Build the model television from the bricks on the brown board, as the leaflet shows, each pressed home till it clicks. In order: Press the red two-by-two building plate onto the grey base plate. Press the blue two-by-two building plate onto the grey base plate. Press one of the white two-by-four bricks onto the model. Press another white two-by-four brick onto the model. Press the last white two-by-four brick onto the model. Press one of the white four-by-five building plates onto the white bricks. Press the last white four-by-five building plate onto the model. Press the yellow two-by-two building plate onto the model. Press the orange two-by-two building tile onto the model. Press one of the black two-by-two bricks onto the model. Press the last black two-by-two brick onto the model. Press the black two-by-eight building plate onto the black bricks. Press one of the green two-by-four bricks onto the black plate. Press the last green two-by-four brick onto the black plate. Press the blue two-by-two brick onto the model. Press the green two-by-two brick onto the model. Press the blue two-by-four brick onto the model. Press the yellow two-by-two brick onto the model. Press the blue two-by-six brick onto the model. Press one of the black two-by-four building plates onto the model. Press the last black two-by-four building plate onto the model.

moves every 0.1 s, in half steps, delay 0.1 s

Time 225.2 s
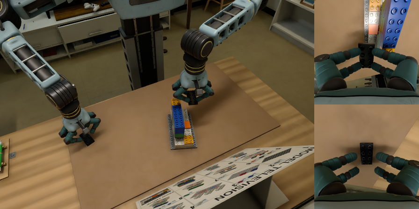C549 R427661354500600500427500432034t519475609i519525609m481525609r481476609e381566401 L523634371501600501400501494020t519517609i519482610m481482610r481518609e576568425

L452516490t500488492i500518487m500518487r500483488
L476518496
hold
L499506502
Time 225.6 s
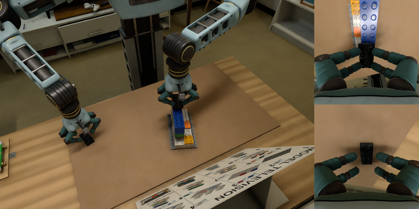C549 R427661354500600500427500432034t519475609i519525609m481525609r481476609e381566401 L512636368501600501400501494020t519517609i519482610m481482610r481518609e566570422

hold
L501500503499502502500
hold
hold
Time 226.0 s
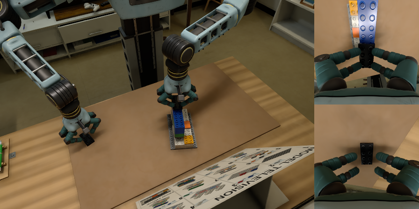C549 R427661354500600500427500432034t519475609i519525609m481525609r481476609e381566401 L512637368500600500400500495017t519515608i519482610m481482610r481518610e566570422

Lt500494496i500514491m500514491r500486491
R501502503 L501500503t500496497i500511493m500511493r500489493
R501506503 L501504503499498497500t500498499i500508496m500507496r500492496
R501510503 Lt500499500i500506497m500506497r500494497
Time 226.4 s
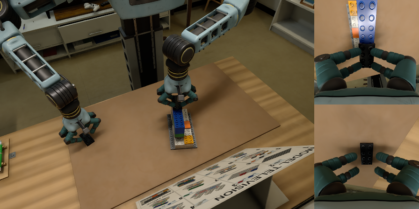C549 R427661354500600500427500432034t519475609i519525609m481525609r481476609e381566401 L512637368500600500400500495016t519515608i519482610m481482610r481518610e566570422

R501510503 L499506502
R501512503 L499504502499500497500
R501512503 L501504503
R501512503 L501506503
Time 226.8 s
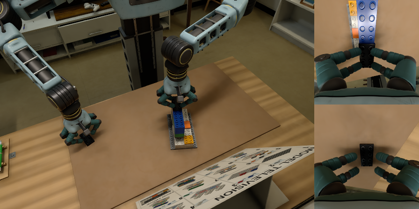C549 R427664354500600500426500432034t519475609i519525609m481525609r481476609e381567400 L512638368502600500400502494016t519515609i519483610m481482610r481518610e565570422

R501510503 L501506503
R502510501 L501508503
R500512500 L501512503
R500512500 L501516503
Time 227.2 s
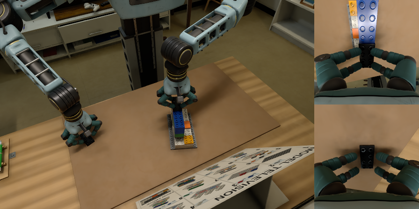C549 R427665354500600500427500432034t519475609i519525609m481525609r481476609e382568400 L512638368502600500400502494016t519515609i519482610m481482610r481518610e565570422

R501512503 L501518503
R501512503 L501522503
R502512501 L501524503
R500510500 L501524503
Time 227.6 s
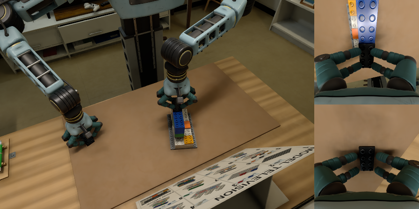C549 R427668354500600500427500432034t519475609i519525609m481525609r481476609e383569399 L512639368502600499400502494017t519515608i519482610m481482609r481518609e565571422

L501528503
L501532503
L501536503
L501540503
